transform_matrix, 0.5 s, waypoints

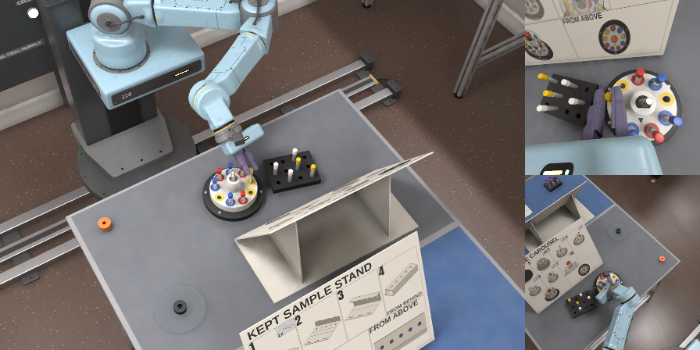R 666 75 96, 79 11 -60, 13 -99 0, 10. Camera 1476 -425 1445, -47 32 -82, 52 85 3
matrix: 0.593 0.132 0.795 0.666 0.079 -0.991 0.106 0.075 0.802 0.000 -0.598 0.096; gripper: 0.010

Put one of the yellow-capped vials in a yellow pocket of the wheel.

matrix: 0.593 0.132 0.795 0.666 0.079 -0.991 0.106 0.075 0.802 -0.001 -0.598 0.076; gripper: 0.000
